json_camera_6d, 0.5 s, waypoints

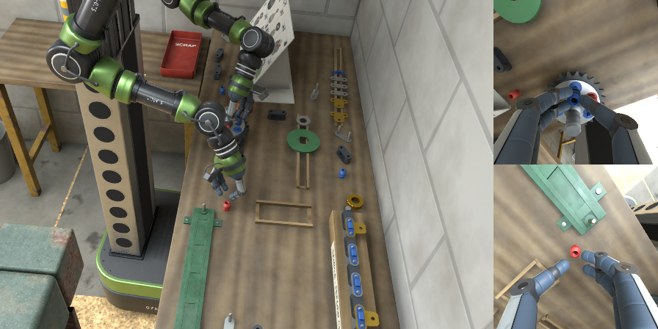R -52 75 1310, -8 68 73, -77 -51 39, 18, tips 0 -18 145, 12 17 147, -12 17 147. L -24 -144 1455, -7 68 73, -55 58 -60, 11, tips 0 14 145, 12 -13 146, -12 -14 147. Base. Camera 1894, 8 -69 -72
{"right": {"position": [-0.052, 0.075, 1.310], "rotation": [-0.635, 0.526, -0.566, -0.768, -0.506, 0.392], "gripper": 0.018, "thumb": [0.000, -0.018, 0.145], "index": [0.012, 0.017, 0.147], "middle": [-0.012, 0.017, 0.147]}, "left": {"position": [-0.024, -0.144, 1.455], "rotation": [0.834, 0.441, -0.333, -0.548, 0.582, -0.602], "gripper": 0.011, "thumb": [0.000, 0.014, 0.145], "index": [0.012, -0.013, 0.146], "middle": [-0.012, -0.014, 0.147]}, "base": [0.000, 0.000, 0.000]}

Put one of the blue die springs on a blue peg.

{"right": {"position": [-0.052, 0.082, 1.313], "rotation": [-0.635, 0.523, -0.568, -0.768, -0.503, 0.396], "gripper": 0.018, "thumb": [0.000, -0.017, 0.145], "index": [0.012, 0.017, 0.147], "middle": [-0.012, 0.016, 0.147]}, "left": {"position": [-0.025, -0.139, 1.459], "rotation": [0.827, 0.452, -0.334, -0.556, 0.573, -0.602], "gripper": 0.000, "thumb": [0.000, 0.007, 0.142], "index": [0.012, -0.009, 0.145], "middle": [-0.012, -0.007, 0.144]}, "base": [0.000, 0.000, 0.000]}
